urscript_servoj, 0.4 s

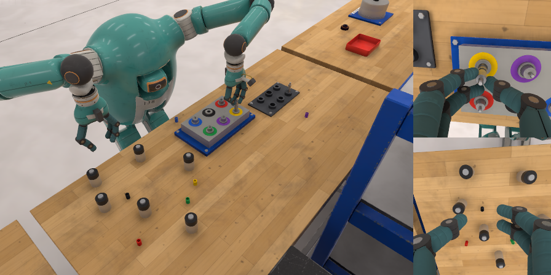R joints 140 106 -91 116 116 -103 -51, 379 -367 1070, -1 0 -100, -3 100 0, 40, tips 0 -29 146, 12 28 146, -12 28 146. L joints 125 67 -86 116 -74 87 -14, 440 147 961, 1 6 -100, 3 -100 -6, 2, tips 0 11 144, 12 -12 147, -12 -4 144. Torso joints 408. Base. Camera 1052 -603 1700, -52 50 -70, 71 71 -2
servoj([2.4395, 1.8549, -1.5944, 2.0282, 2.0201, -1.8056, -0.8948]) # right
rq_move(175) # right
set_thumb([0.000, -0.029, 0.146]) # right
set_index([0.012, 0.028, 0.146]) # right
set_middle([-0.012, 0.028, 0.146]) # right
servoj([2.1747, 1.1650, -1.4989, 2.0191, -1.2958, 1.5101, -0.2423]) # left
rq_move(251) # left
set_thumb([0.000, 0.011, 0.144]) # left
set_index([0.012, -0.012, 0.147]) # left
set_middle([-0.012, -0.004, 0.144]) # left
set_torso([0.408])
set_base([0.000, 0.000, 0.0000])

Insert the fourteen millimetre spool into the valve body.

servoj([2.1564, 1.1638, -1.5035, 2.0271, -1.3148, 1.4946, -0.2375]) # left
rq_move(255) # left
set_thumb([0.000, 0.005, 0.142]) # left
set_index([0.012, -0.002, 0.143]) # left
set_middle([-0.012, -0.005, 0.143]) # left
